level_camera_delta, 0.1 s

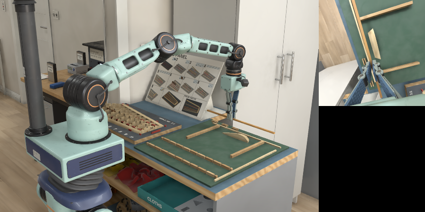R 309 613 1651, 0 100 0, -76 0 -65, 7. Base. Camera 701, 0 33 95, 100 1 0

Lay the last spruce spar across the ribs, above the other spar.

R496494501500500500493 B500500500
